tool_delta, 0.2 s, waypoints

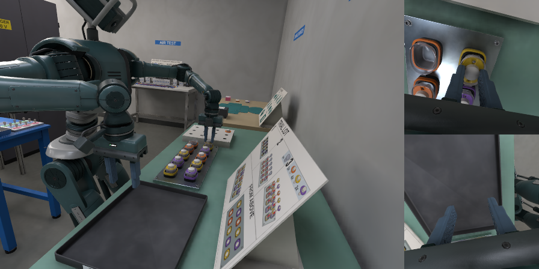R -170 283 467, 3 99 11, -97 0 24, 50. L 59 349 990, 0 100 0, 97 0 -25, 22. Base. Camera 414, 2 31 95, 100 -7 0

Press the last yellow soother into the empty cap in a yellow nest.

R500500500 L500500499500500500490
